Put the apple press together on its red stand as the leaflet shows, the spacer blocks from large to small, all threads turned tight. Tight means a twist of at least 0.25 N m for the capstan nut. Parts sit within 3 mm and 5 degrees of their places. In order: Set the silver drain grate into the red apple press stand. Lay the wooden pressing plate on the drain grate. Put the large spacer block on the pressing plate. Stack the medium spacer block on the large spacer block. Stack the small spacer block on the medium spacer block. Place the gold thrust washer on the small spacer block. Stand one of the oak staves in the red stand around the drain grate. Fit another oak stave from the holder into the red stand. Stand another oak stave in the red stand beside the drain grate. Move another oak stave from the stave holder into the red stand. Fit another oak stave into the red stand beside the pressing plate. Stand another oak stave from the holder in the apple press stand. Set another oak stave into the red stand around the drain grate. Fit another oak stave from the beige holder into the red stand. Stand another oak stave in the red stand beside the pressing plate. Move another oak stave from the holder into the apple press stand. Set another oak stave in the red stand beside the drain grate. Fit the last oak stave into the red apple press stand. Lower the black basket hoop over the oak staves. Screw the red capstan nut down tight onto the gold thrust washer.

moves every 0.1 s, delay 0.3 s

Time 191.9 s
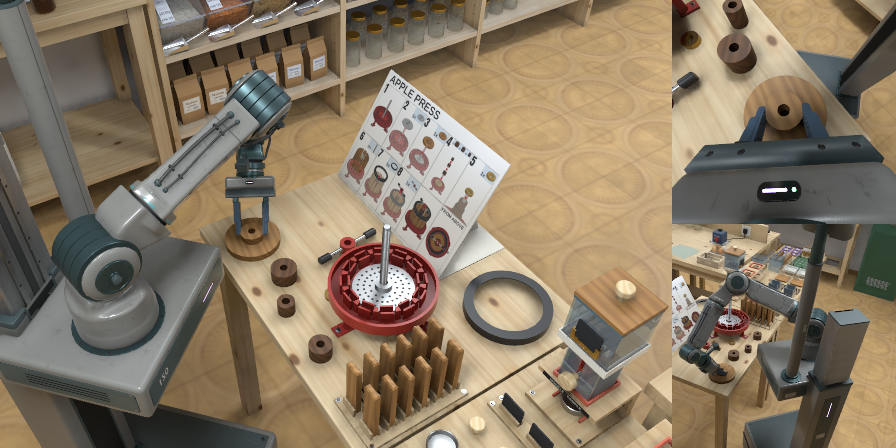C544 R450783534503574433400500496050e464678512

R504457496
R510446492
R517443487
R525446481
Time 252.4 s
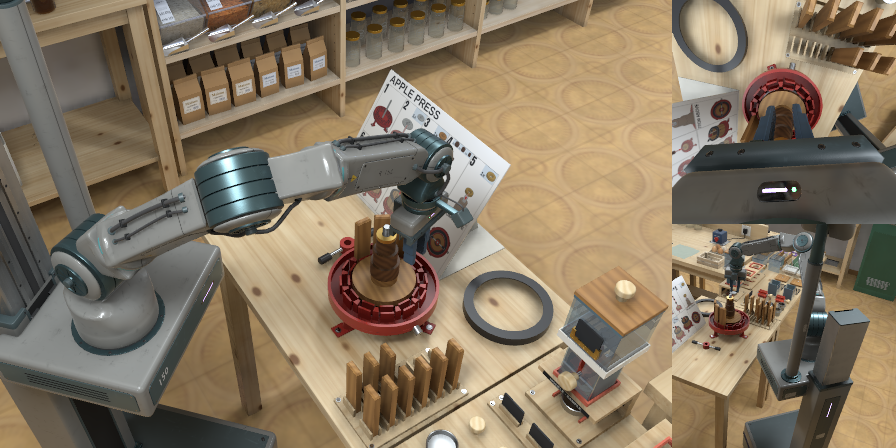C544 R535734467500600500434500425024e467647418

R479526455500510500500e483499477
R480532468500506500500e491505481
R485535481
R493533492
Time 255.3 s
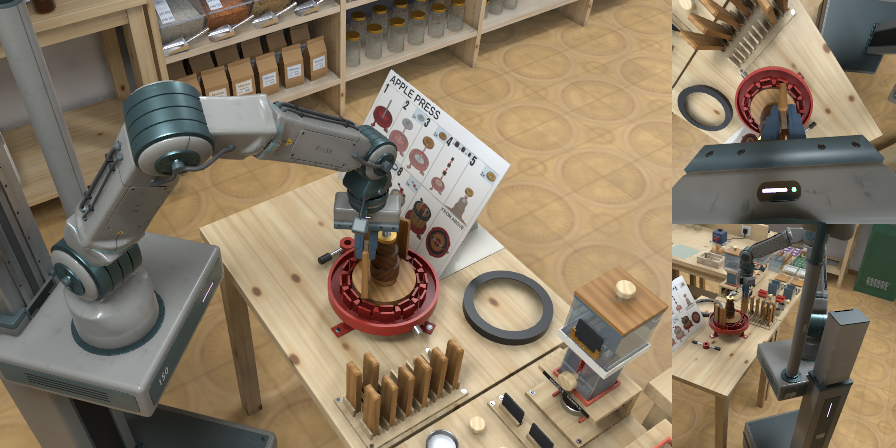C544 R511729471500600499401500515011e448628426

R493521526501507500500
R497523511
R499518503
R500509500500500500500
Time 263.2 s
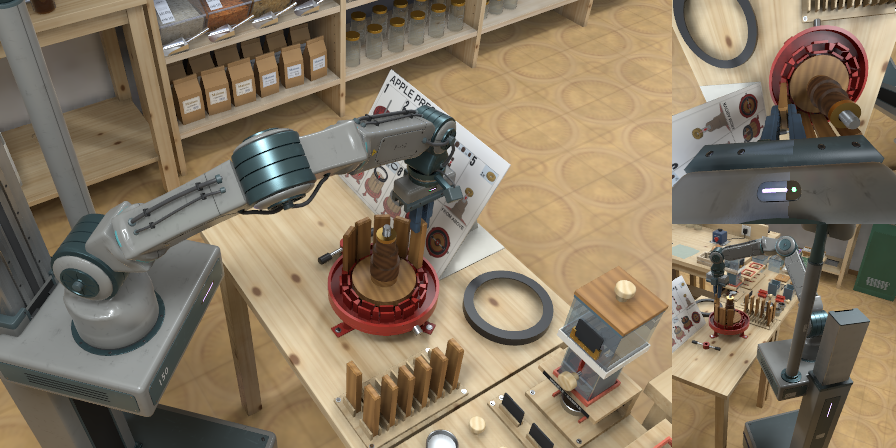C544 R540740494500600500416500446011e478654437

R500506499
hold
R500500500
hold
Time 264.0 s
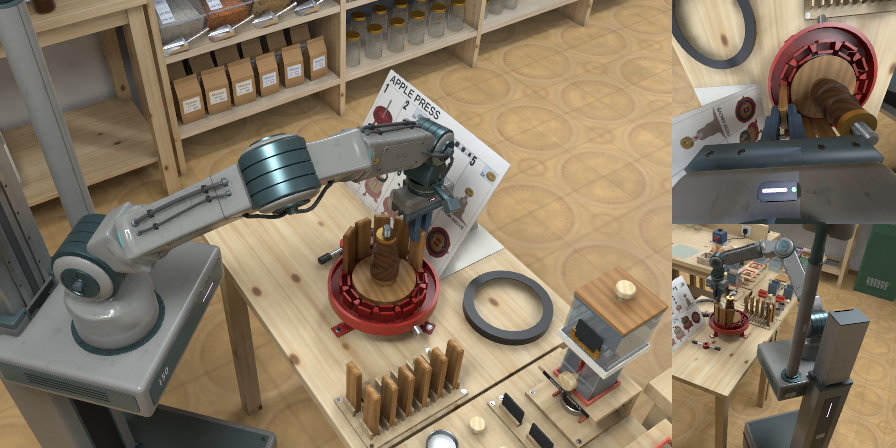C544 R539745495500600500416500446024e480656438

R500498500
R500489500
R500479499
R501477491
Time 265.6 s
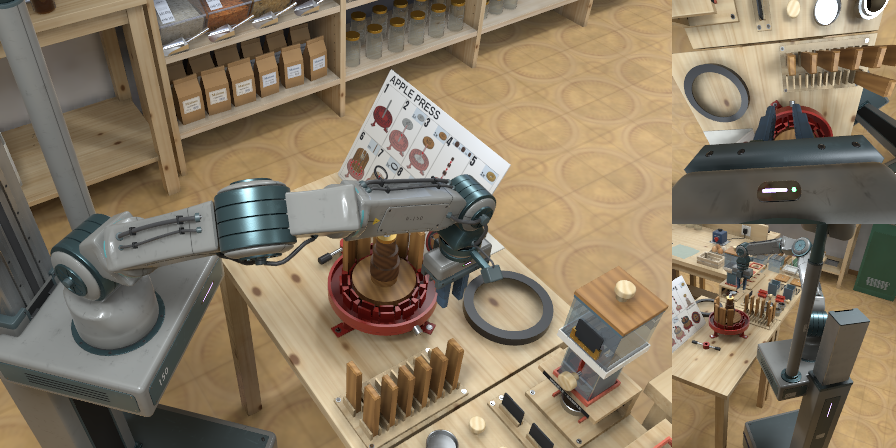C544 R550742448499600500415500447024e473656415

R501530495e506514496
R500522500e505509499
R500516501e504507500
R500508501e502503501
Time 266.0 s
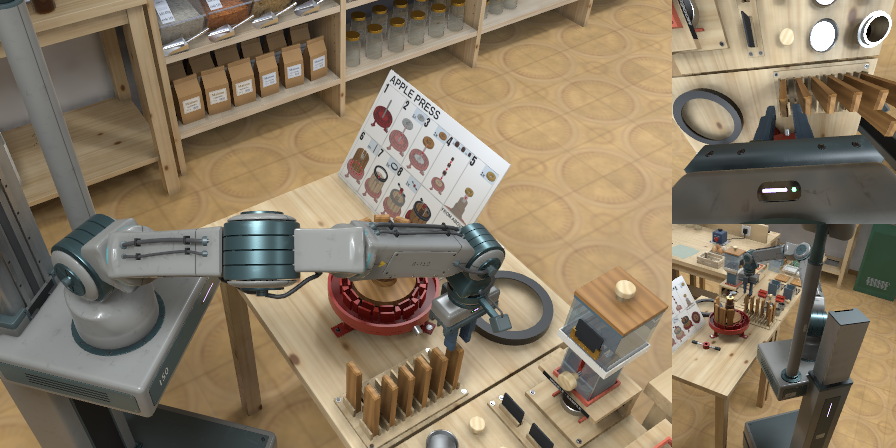C544 R552756437499600500415500447024e476665408

Re500501500
hold
hold
R500500500500500500476
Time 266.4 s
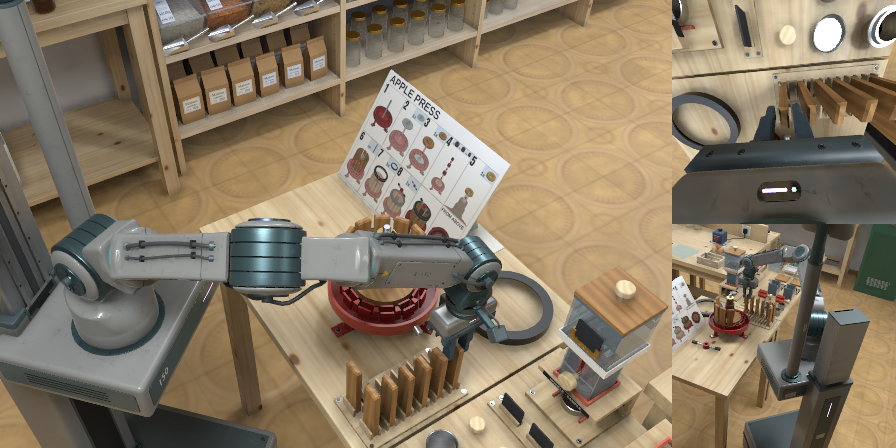C544 R552761437500600500416500446024e477667408

hold
hold
hold
R500498500
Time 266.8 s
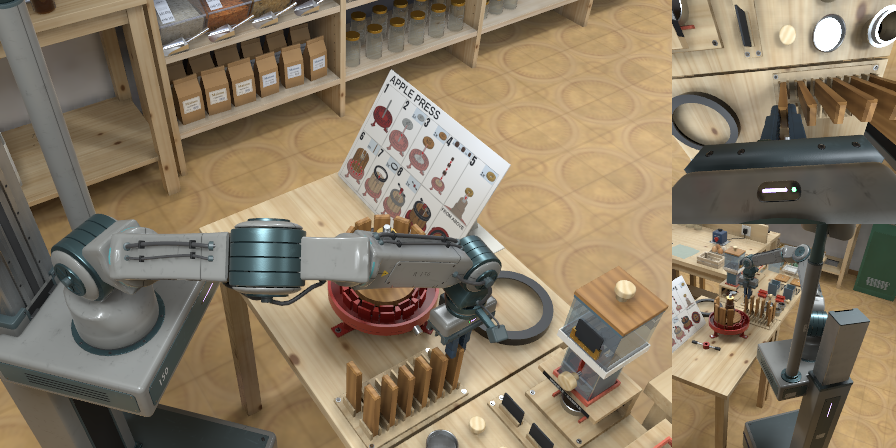C544 R552761437500600500416500446011e477667408

R500488500
R500474500
R499457500
R498445501500501500500
R495438505500504500500
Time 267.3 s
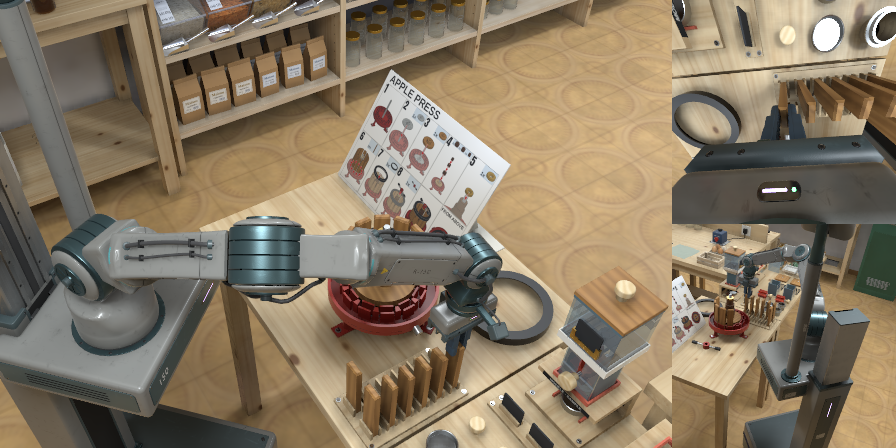C544 R552758437500600500415500447011e477666408

R491438509500507500500e483472508
R483443517500510500500e480470509
R475451524500512500500
R466464532500512500500
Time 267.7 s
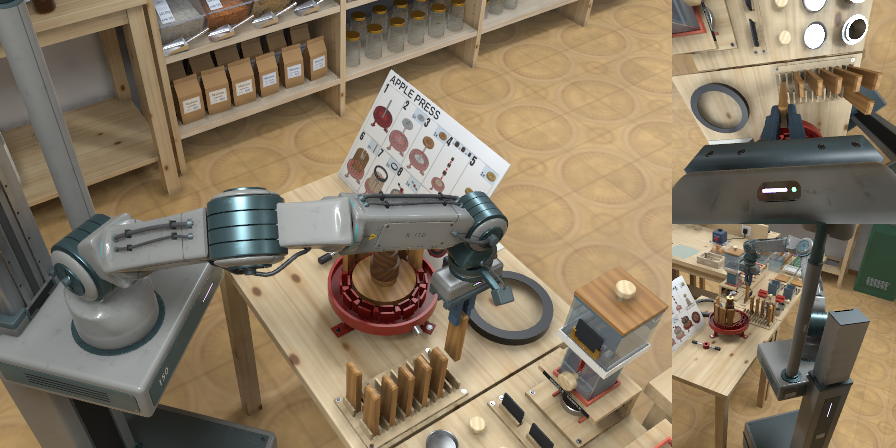C544 R551731439500600500413500451011e469653411

R460478539500513501500
R456491542500513501500
R455501544500513501500
R455508543500513500500
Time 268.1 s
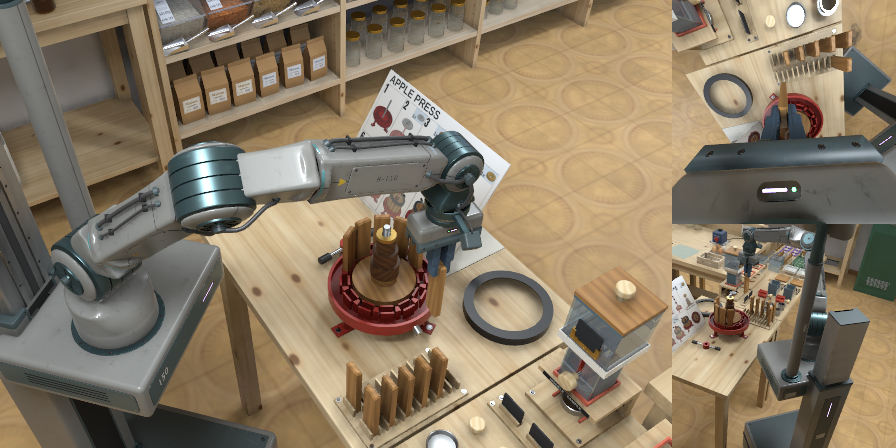C544 R540716449501600500406501465011e461642415

R456514542500513500500
R457519541500511500500e486487518
R459523539500509501500
R467528532501506501500
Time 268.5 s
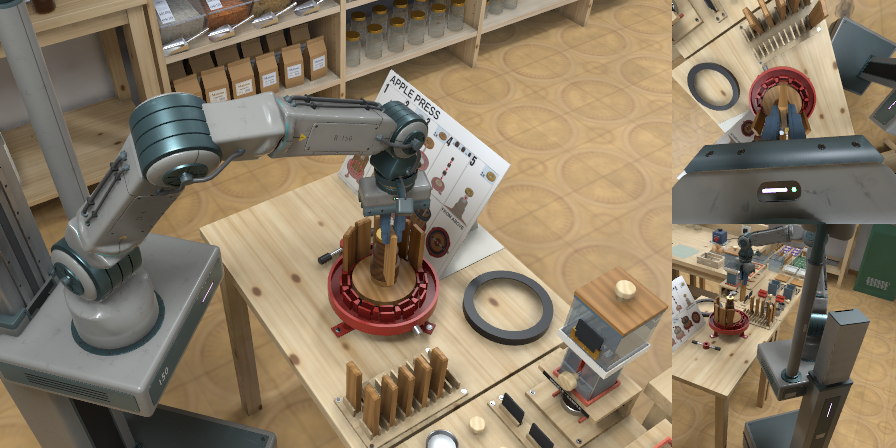C544 R518718469501600499401501486011e448628426

R477532523501503500500
R488529512
R496523504500501500500
R499512500
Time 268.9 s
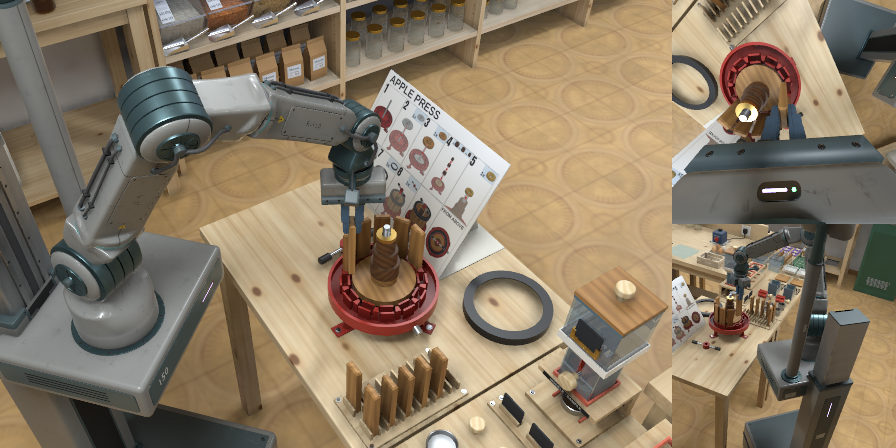C544 R505728482500600500400500495011e446626431

R500504499
hold
hold
R500500500
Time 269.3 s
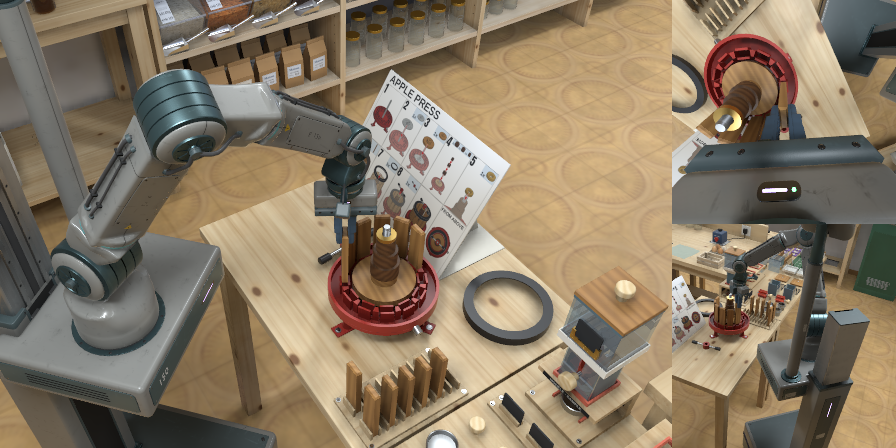C544 R503736484500600500400500496011e450628433

hold
R500503500
R500509500500499500500
R500514500
R500516500
R500515500
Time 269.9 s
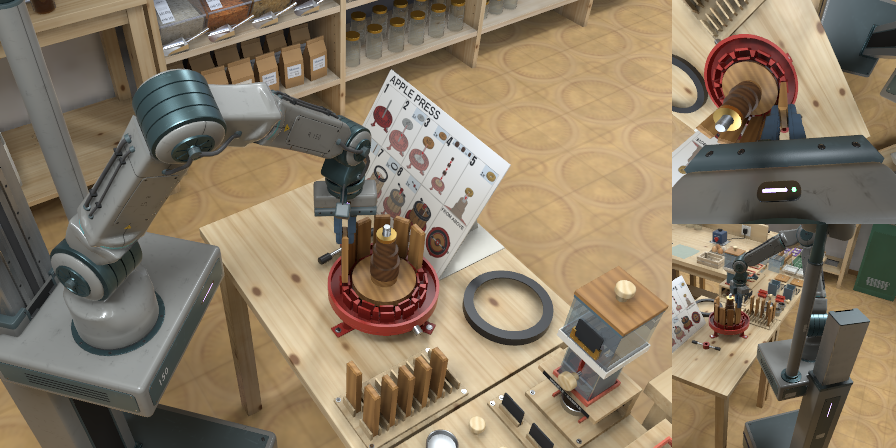C544 R503736484500600500400500496011e450628433

R500513500
R500509499
R500504500
hold
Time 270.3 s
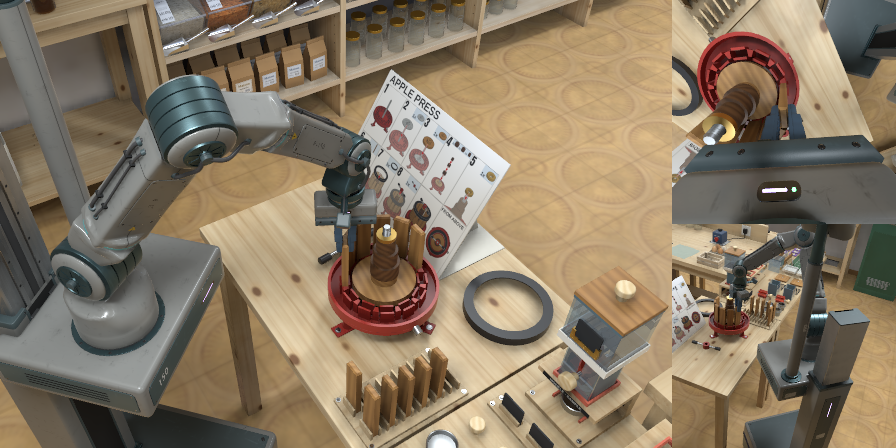C544 R503743484500600500400500495011e455631433

hold
R500500500500500500513
hold
hold
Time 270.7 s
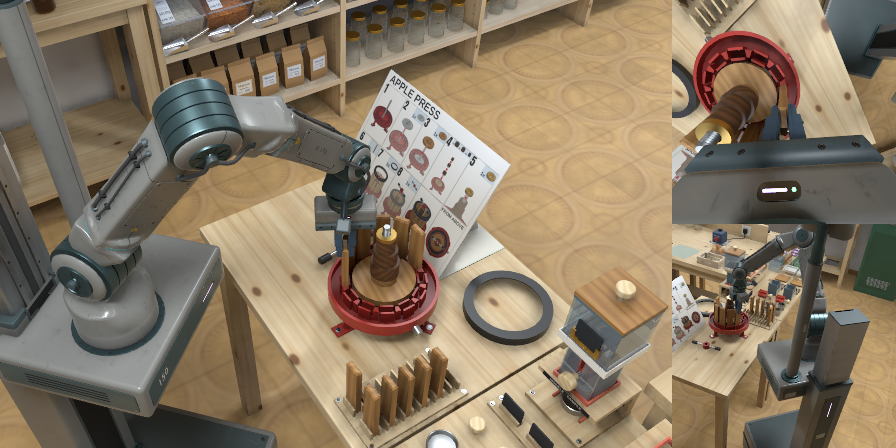C544 R503745484500600500400500495011e455632433

hold
R500493500
R500481500
R503470496
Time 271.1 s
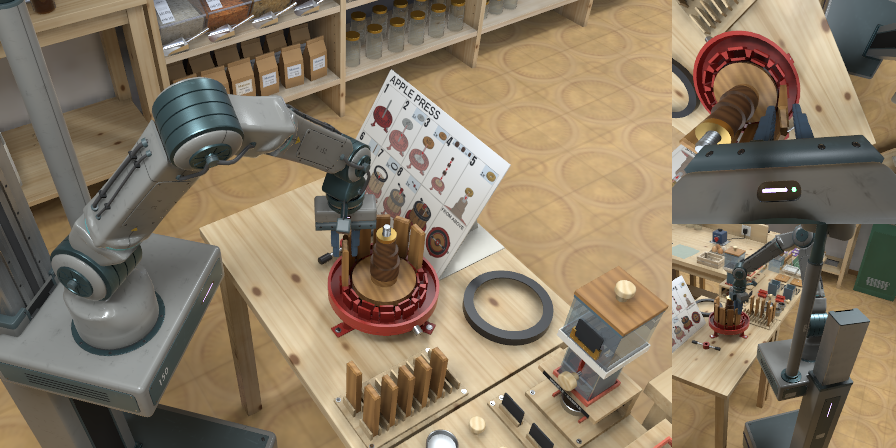C544 R503745484500600500400500495024e455632433

R508466488500499500500
R519472475500496500500
R531486461500491501500
R538500452500487501500e515518469
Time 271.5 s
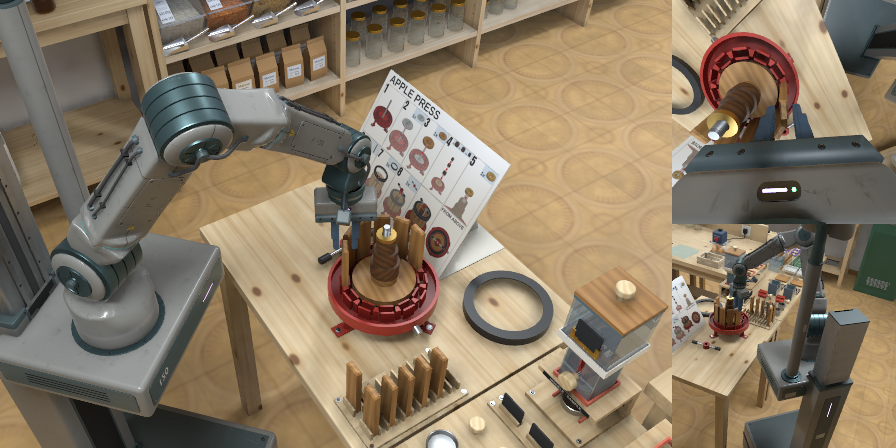C544 R504738483500600500400500495024e451629433

R541509449500484500500
R540513449500483500500
R539515450500482500500
R539518451500482500500
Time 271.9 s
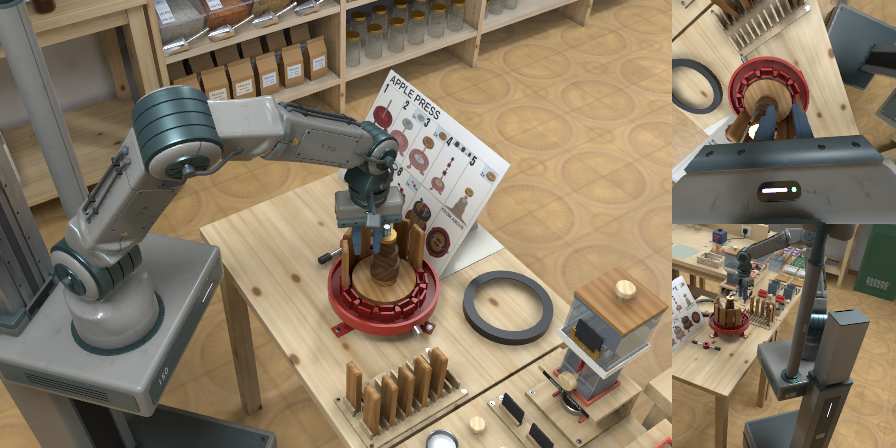C544 R515731469500600500401500484024e452631424

R539521451500483499500
R535526456500487499500
R529534463499491499500
R520537476499495499500
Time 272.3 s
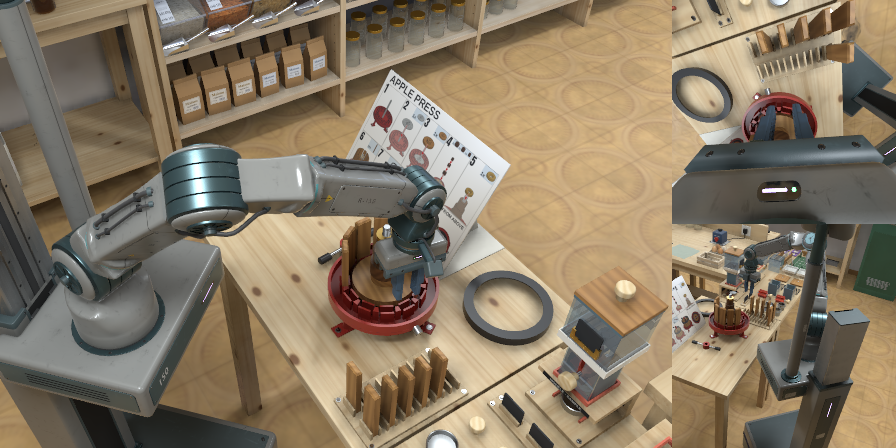C544 R532737448499600500409499459024e460643412

R510536489e514524492
R502530498
R499522501
R500513501
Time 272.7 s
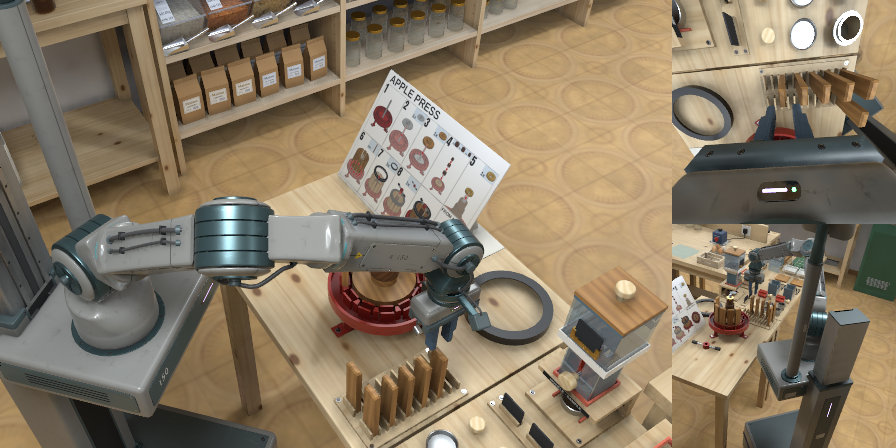C544 R545752433500600500416500446024e470659404

R500505501
R500501500
hold
hold
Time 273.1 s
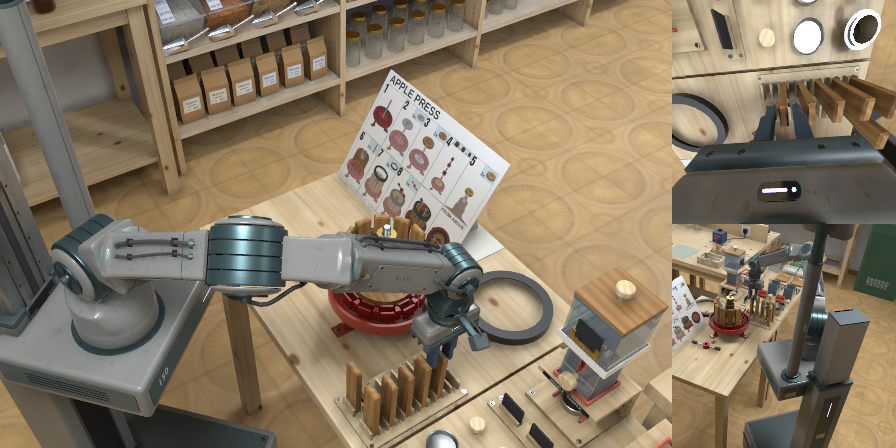C544 R545760433500600500416500446024e472662404

R500500500500500500476
hold
hold
hold
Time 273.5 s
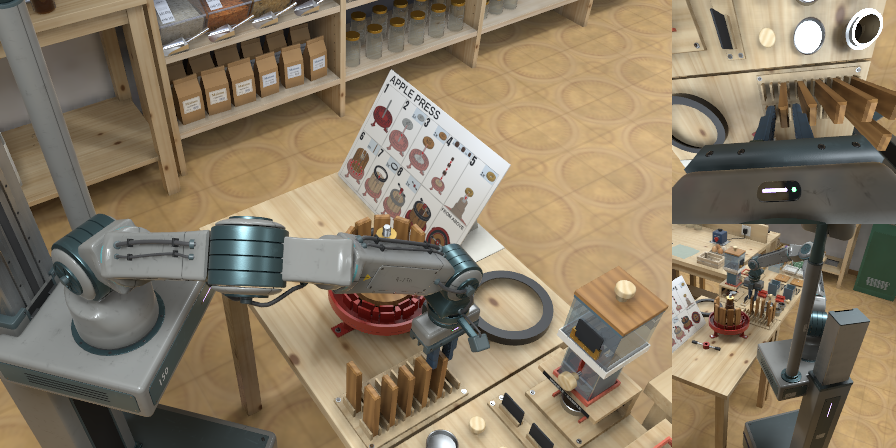C544 R545761433500600500416500447020e472662404

R500493500
R500481500
R500467504
R499456510500501500500
R499455524500506500500
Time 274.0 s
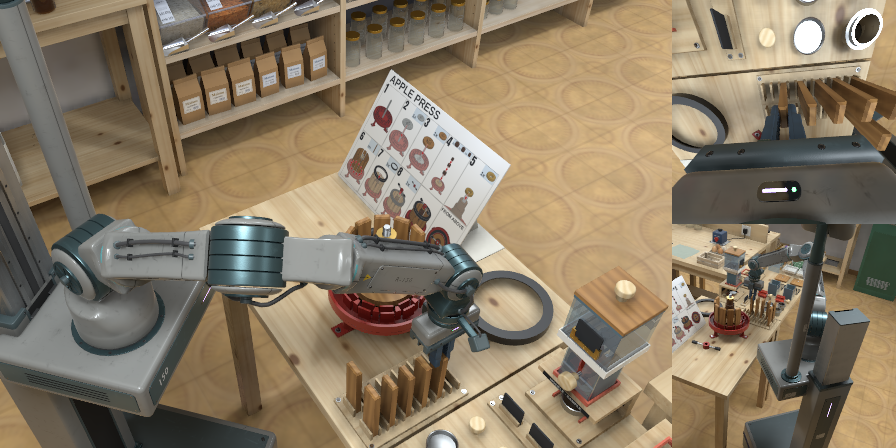C544 R545759432500600500416500446011e471660404

R498463542500513500500
R498473556500518501500
R498479561500521501500e507489534
R497483562501523500500e508492534
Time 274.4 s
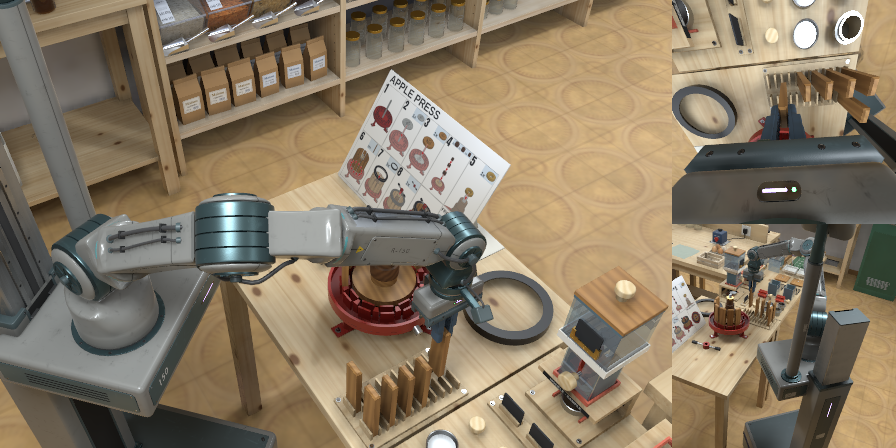C544 R545744437501600500414500450011e468653407

R497486563501523500500
R497490560500518500500
R498496554500511500500
R499504539500506500500
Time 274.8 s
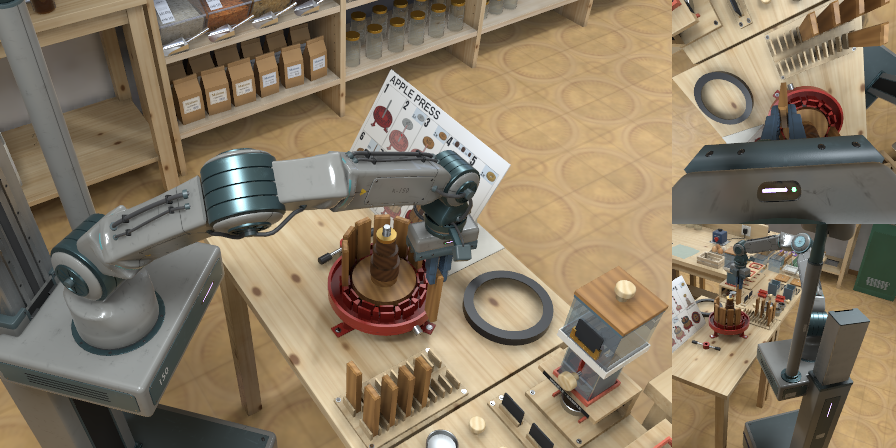C544 R543734461500600500403500476011e470648422

R499512520
R500513507
R500507501
R500502500
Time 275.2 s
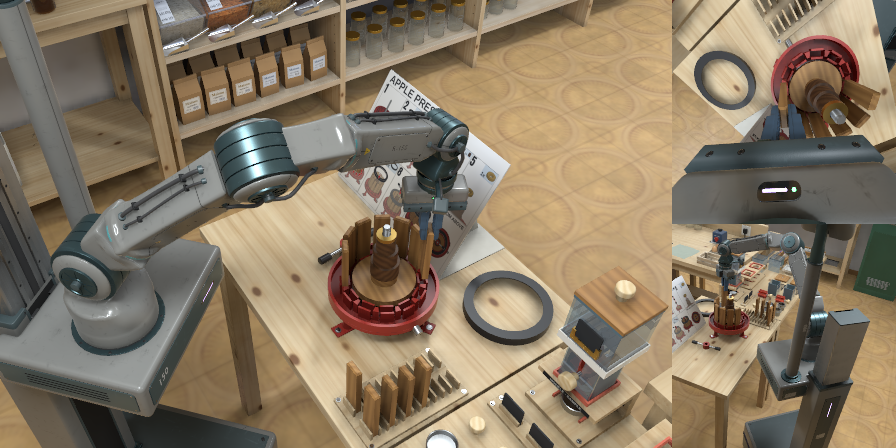C544 R542733484500600499400500496011e474648436

hold
hold
R500506499
R500513499
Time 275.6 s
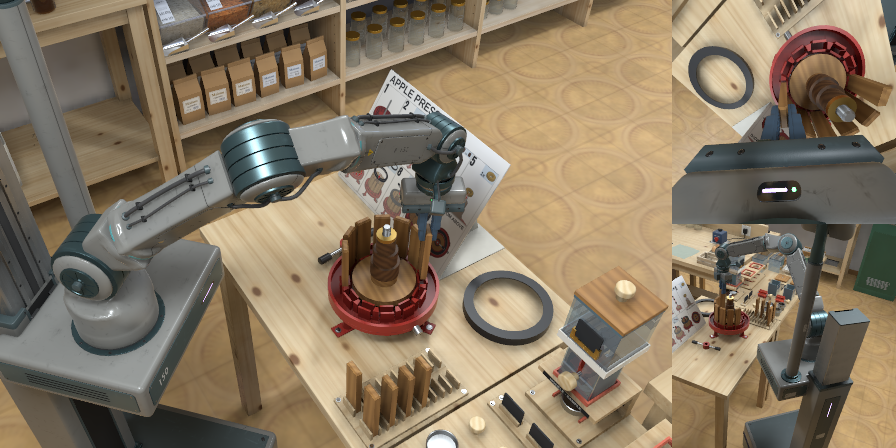C544 R542736485500600500400500496011e475649436

R500517499
R500516500
R500514500
R500511500
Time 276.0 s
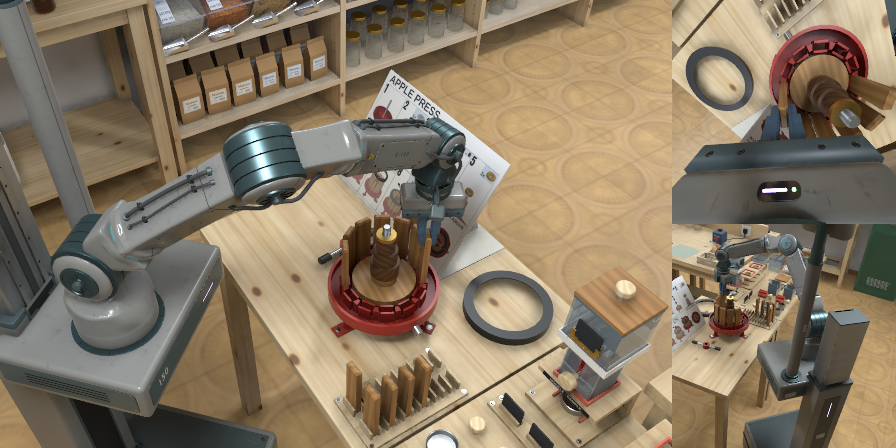C544 R542739485500600500400500496011e475650436

R500507500
hold
hold
R500500500500500500513
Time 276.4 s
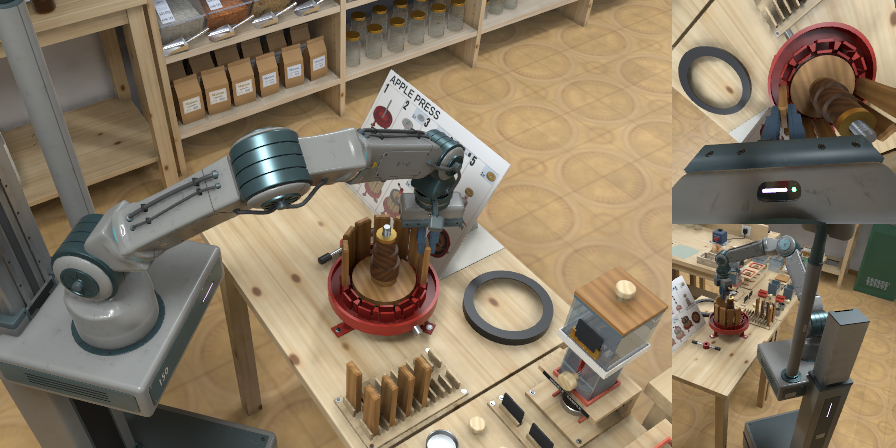C544 R542745485500600500400500496011e477652436

hold
hold
hold
R499498500
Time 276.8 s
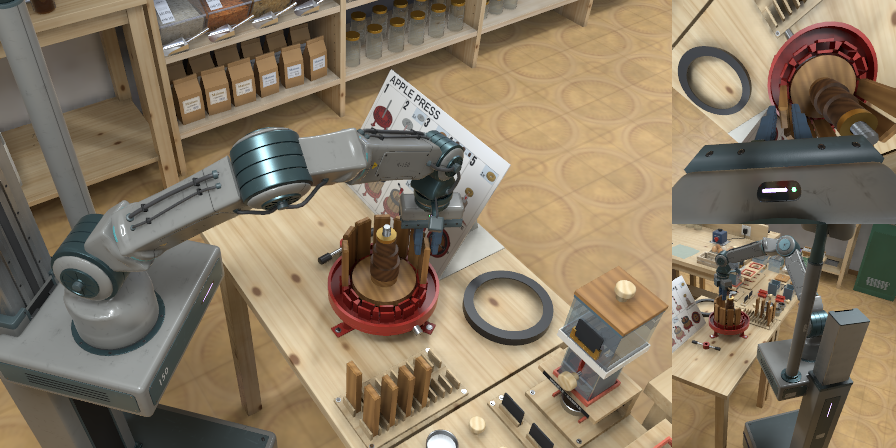C544 R542745485500600500400500496024e477652436

R499489500
R500479498
R499476492e492492492
R498480482500499500500
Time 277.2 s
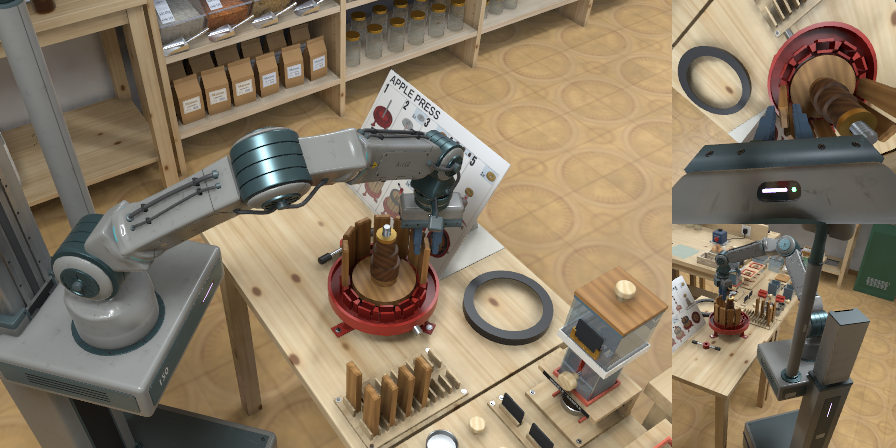C544 R542745485500600500400500496024e477652436

R497490465500495500500
R495497451500491500500
R494503442500486500500
R494506440500482500500
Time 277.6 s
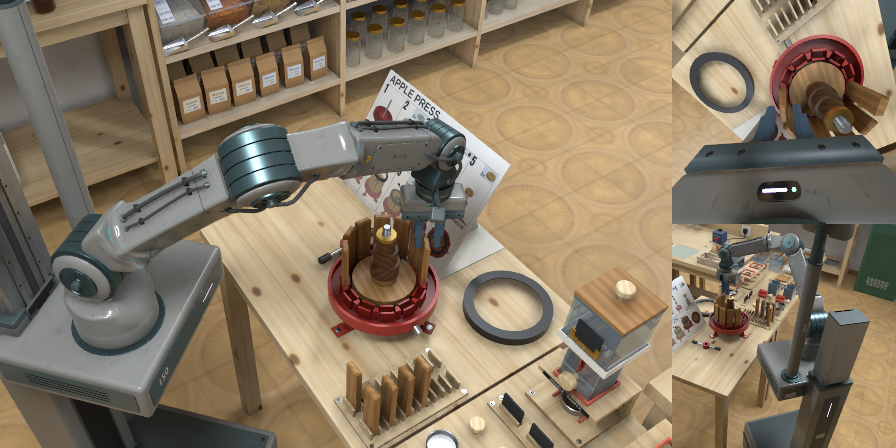C544 R542736480500600500400500494024e474649434

R494509441500480500500
R494511441500480500500e487506462
R494515442500481500500
R495519444500483500500
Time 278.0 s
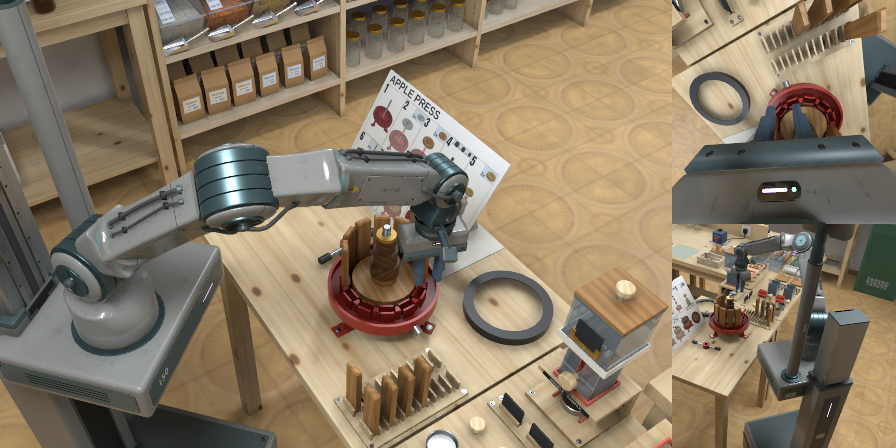C544 R540737456500600500404500473024e468646420

R496527457500488500500
R497534472500494500500
R499535487
R500530496
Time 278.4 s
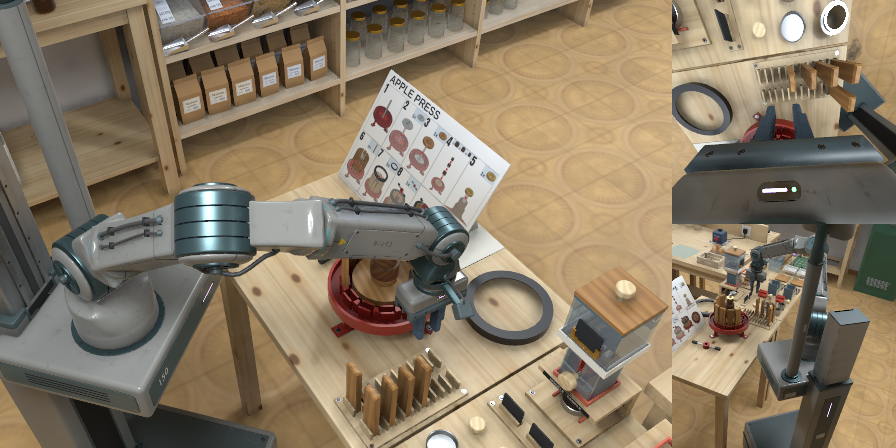C544 R537746431500600500415500448024e462651403

R500522500
R500515500
R500508500
hold
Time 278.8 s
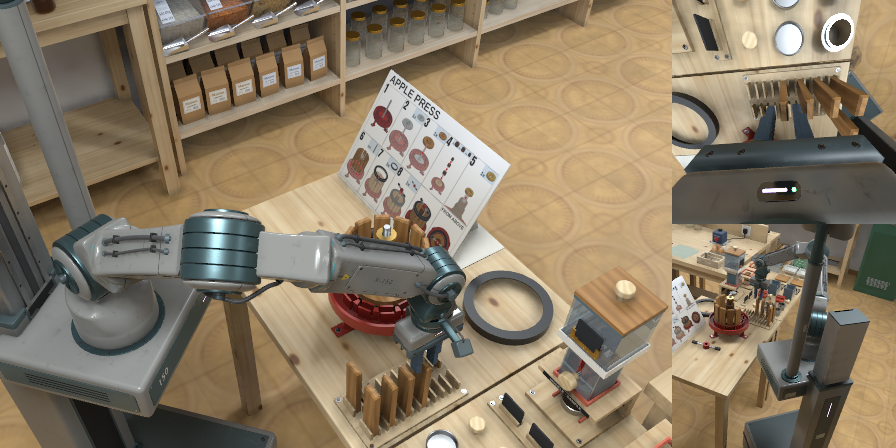C544 R537759428500600500416500446024e465657400

hold
hold
R500499500500500500476
hold
hold
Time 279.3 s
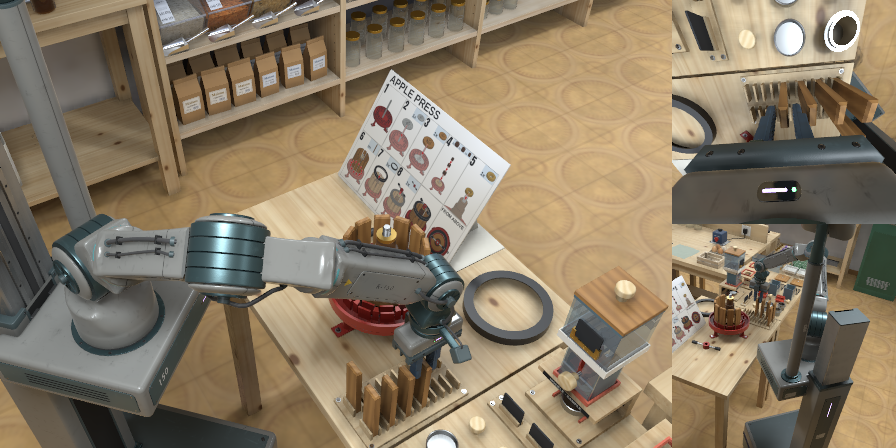C544 R537761428500600500416500446024e466657400

hold
R500494500
R500484500
R499471501e491488500
R497461505e487483502
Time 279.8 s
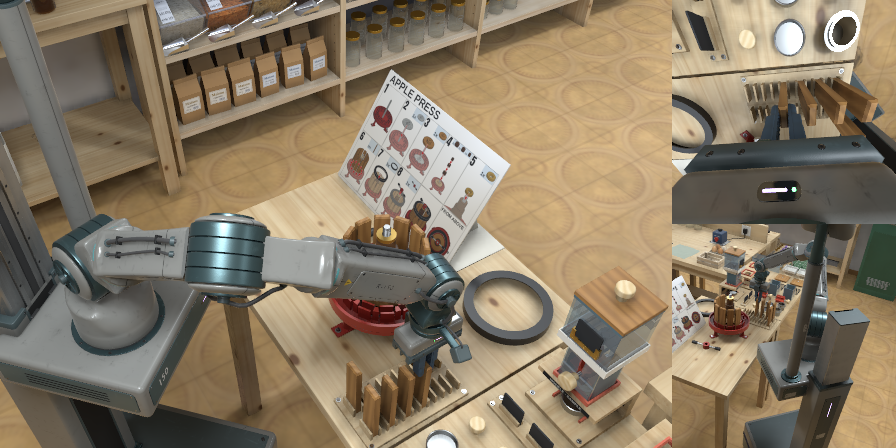C544 R537760428500600500416500446011e466657400

R490459514
R481464528
R474472539
R471479545
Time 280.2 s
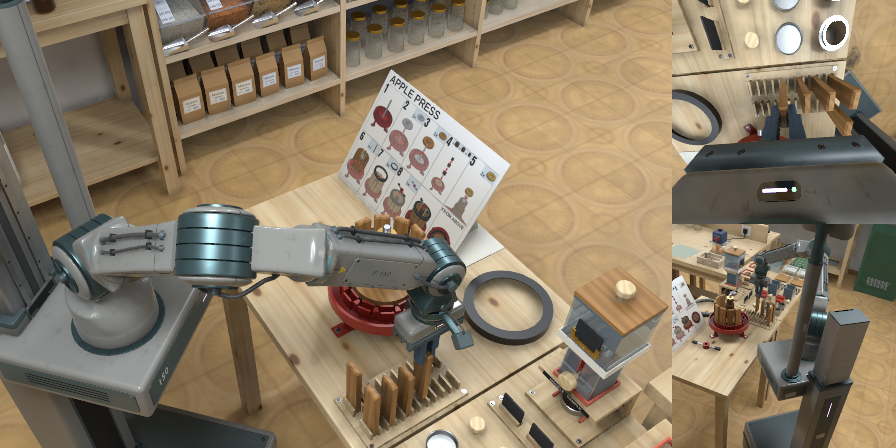C544 R536748429500600500415501447011e460650401

R470484547500500501500
R469486548
R469488547
R468490548
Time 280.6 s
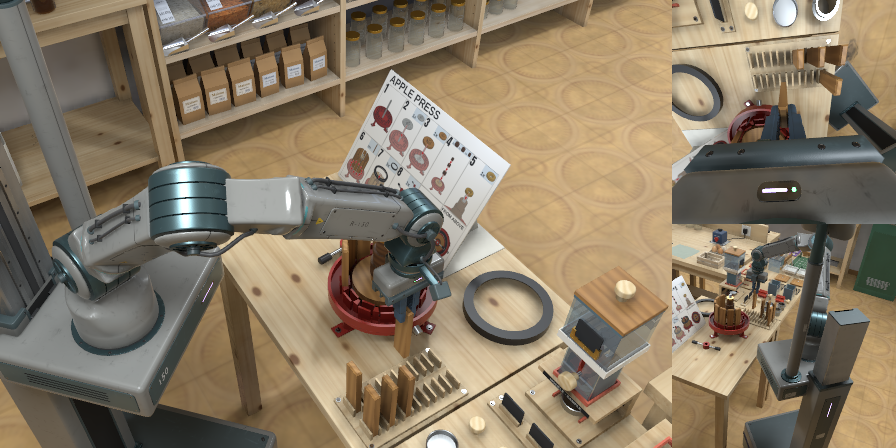C544 R525737445501600500416501446011e454639410

R471494544e493488519
R475500538e498493515
R483506526
R491512514
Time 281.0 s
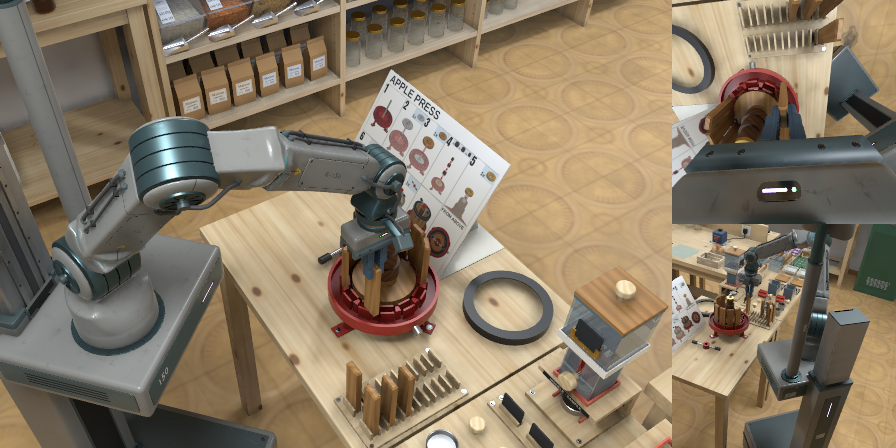C544 R514732462500600500415500447011e450633417

R497512504
R500508500
hold
hold
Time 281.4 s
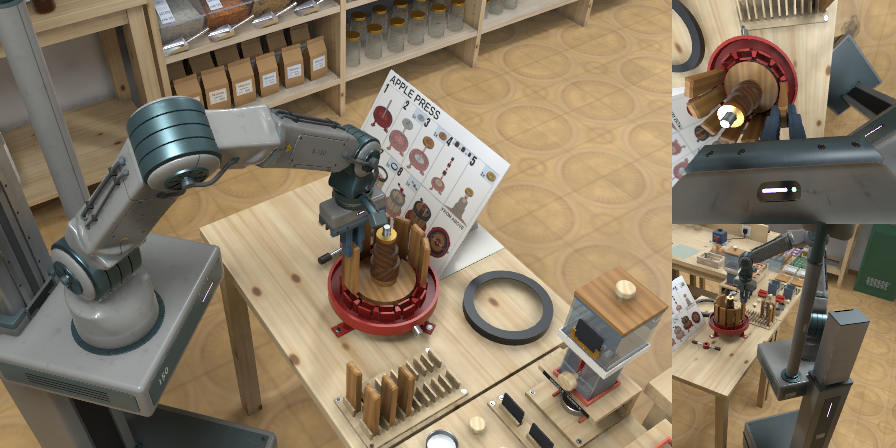C544 R506735474500600500416500446011e451631422

R500499500
hold
R500500500
R500506500
R500512500
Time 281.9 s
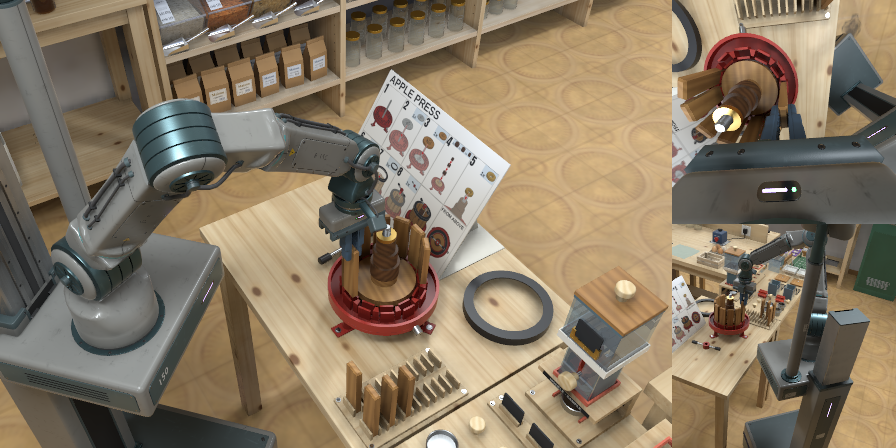C544 R506736474500600500416500446011e452632422

R500516500
R501516500
R500514500
R500511500
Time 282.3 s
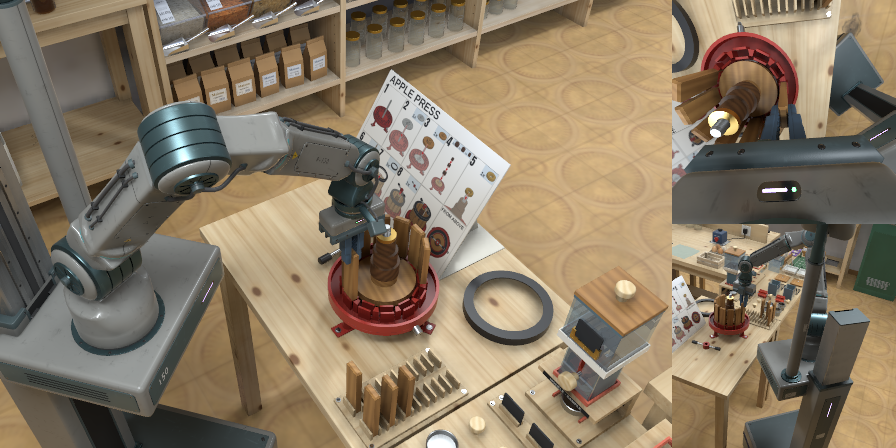C544 R506740474500600500416500446011e454633422

hold
R500502500
hold
hold
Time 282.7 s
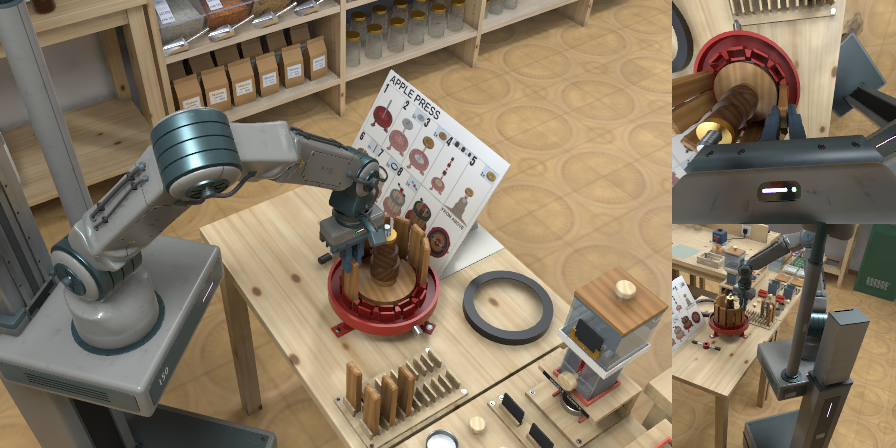C544 R506745474500600500416500446011e456635423

R500500500500500500513
hold
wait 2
R500494499
R500483500
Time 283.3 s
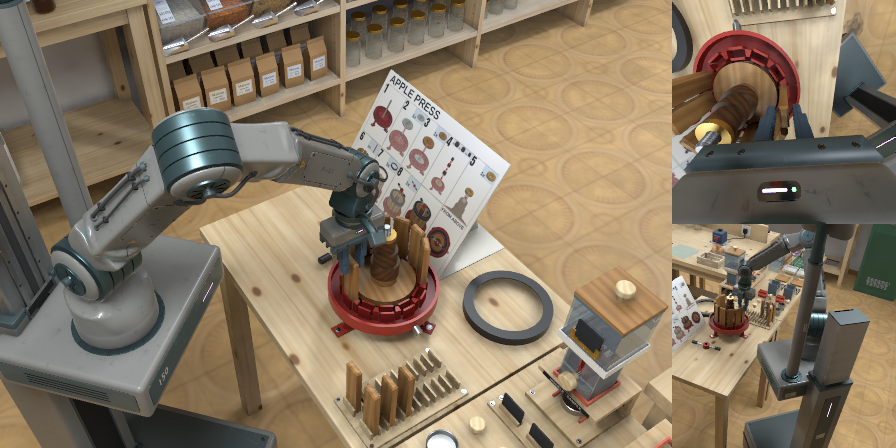C544 R506745474500600500416500446024e456635423

R499476495
R499478485
R500486469
R501496453
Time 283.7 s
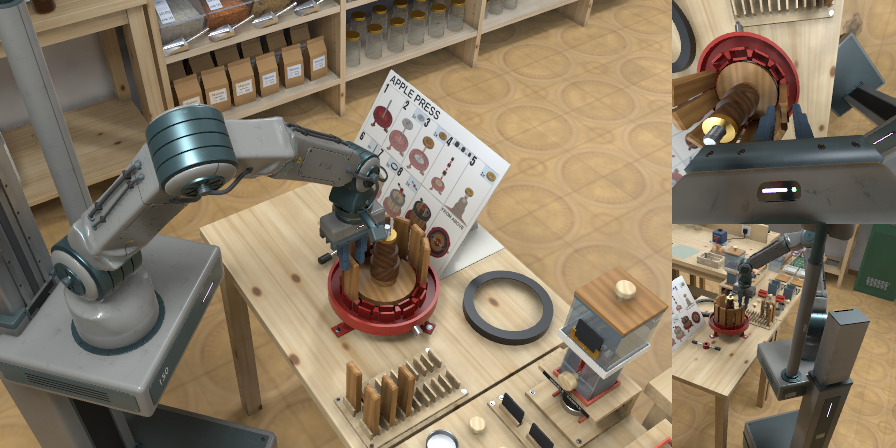C544 R506741474500600500416500446024e455634423

R501503442
R500508438e483504470
R500512438
R500516439
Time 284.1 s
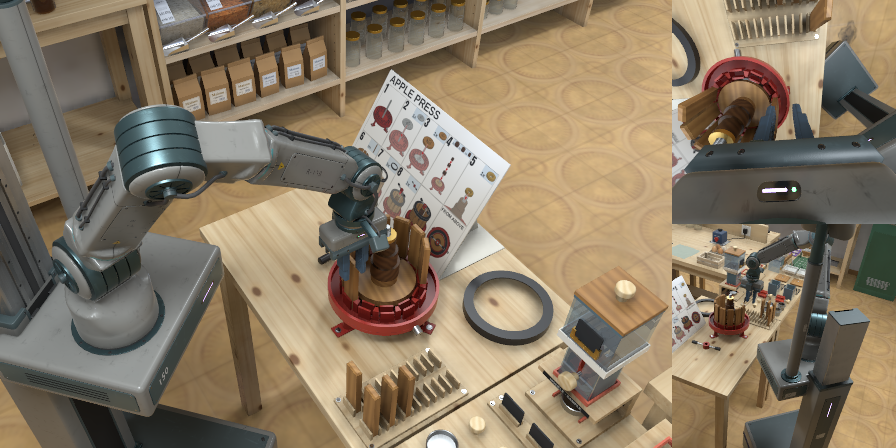C544 R506736456500600500416500446024e445630414

R500523446
R500532459
R501537475
R501535489
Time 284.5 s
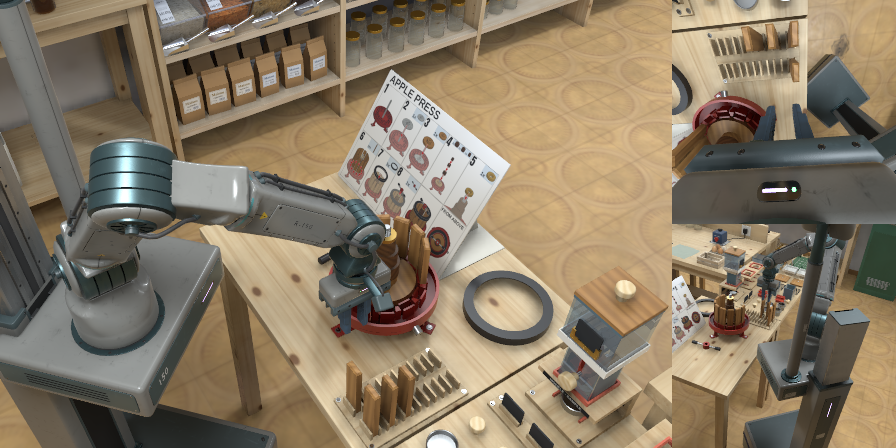C544 R507743431500600500416500446024e440634402

R500528498
R499520501
R500512501
R500505500
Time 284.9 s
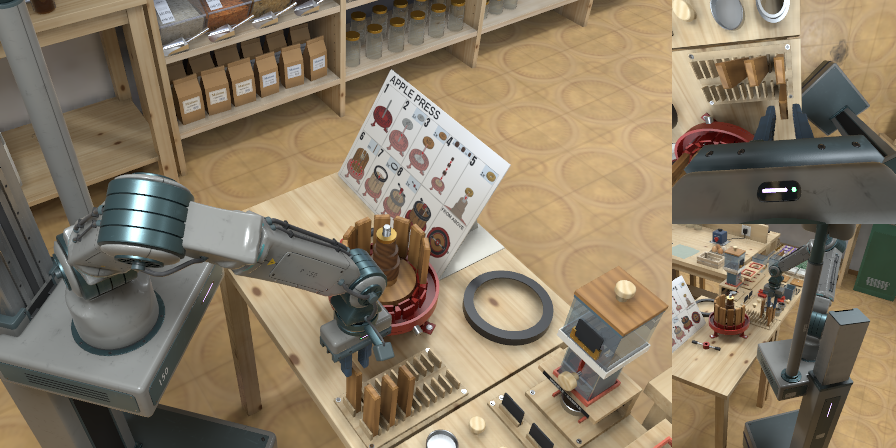C544 R507756425500600500416500446024e445640398

hold
hold
R500500500500500500476
hold
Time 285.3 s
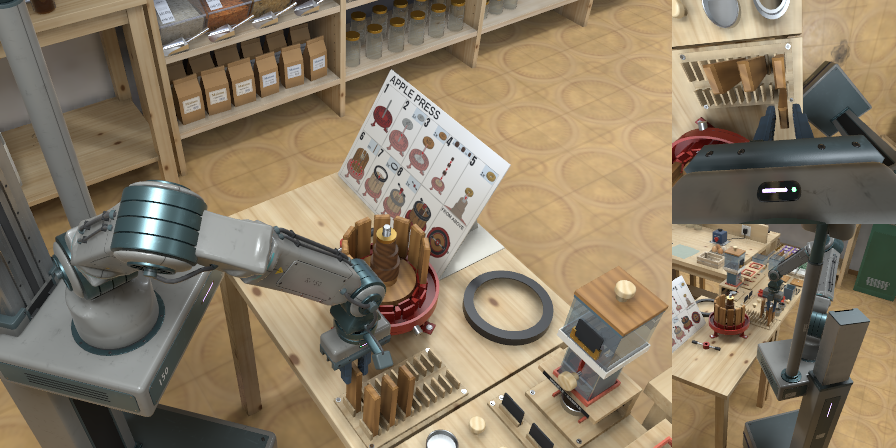C544 R507761425500600500416500446024e448642397

hold
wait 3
R500498500
R500488500
R500475501
